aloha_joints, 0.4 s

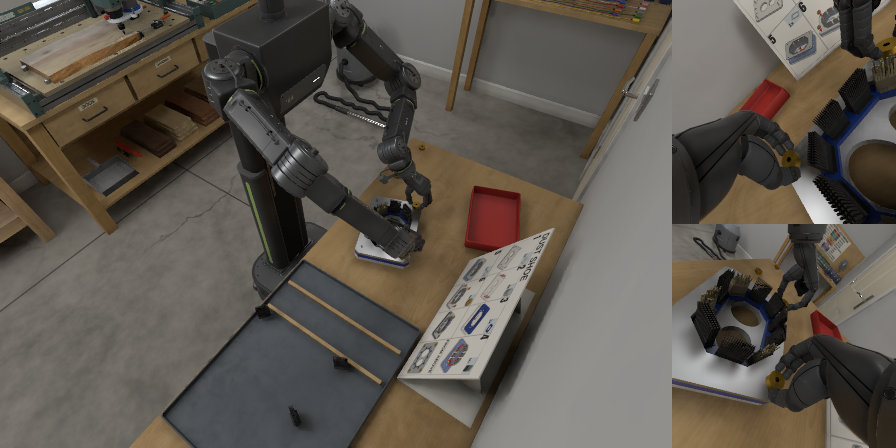R joints 83 20 -139 60 -6 37 76, 546 -108 909, 0 0 -100, 1 100 0, 21, tips 13 23 104, 20 57 105, 5 55 106, -9 36 47, -18 36 43. L joints 39 28 -76 101 7 -79 81, 482 73 909, 0 2 -100, -99 -14 -1, 22, tips 12 -20 104, 21 -54 105, 5 -56 106, -8 -36 47, -18 -35 43. Torso joints 885. Base. Camera 823 -736 1873, -41 48 -78, 80 59 -5
[0.682, 0.492, -1.327, 1.756, 0.128, -1.381, 1.419, 0.27, 0.012, -0.020, 0.104, 0.021, -0.054, 0.105, 0.005, -0.056, 0.106, -0.008, -0.036, 0.047, -0.018, -0.035, 0.043, 1.457, 0.341, -2.425, 1.043, -0.112, 0.640, 1.333, 0.26, 0.013, 0.023, 0.104, 0.020, 0.057, 0.105, 0.005, 0.055, 0.106, -0.009, 0.036, 0.047, -0.018, 0.036, 0.043, 0.885, 0.000, 0.000, 0.000]

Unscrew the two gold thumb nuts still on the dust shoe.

[0.843, 0.669, -1.454, 1.812, 0.431, -0.929, 0.885, 0.35, 0.013, -0.019, 0.104, 0.021, -0.058, 0.105, 0.005, -0.060, 0.106, -0.008, -0.033, 0.051, -0.018, -0.034, 0.047, 1.609, 0.409, -2.527, 1.442, 0.078, 0.020, 1.694, 0.38, 0.013, 0.018, 0.104, 0.020, 0.061, 0.105, 0.005, 0.062, 0.105, -0.009, 0.034, 0.051, -0.018, 0.034, 0.047, 0.885, 0.000, 0.000, 0.000]
